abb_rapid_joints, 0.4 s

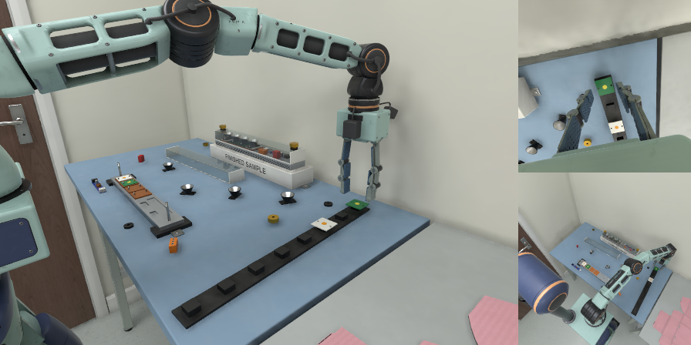R joints 5 75 -39 38 39 75 -31, 695 -197 60, 0 0 -100, 5 -100 0, 54. Torso joints 409. Base. Camera 97 -579 355, 59 73 -34, 77 -64 -4
MoveAbsJ [4.7,74.7,-39.3,38.0,39.2,75.3,-31.1], vmax, fine, tool0;
g_MoveTo 54.1;
Set_torso [409.0];
Set_base [0.0,0.0,0.0];

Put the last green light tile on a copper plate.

MoveAbsJ [4.6,75.0,-39.1,38.6,39.3,74.1,-31.4], vmax, fine, tool0;
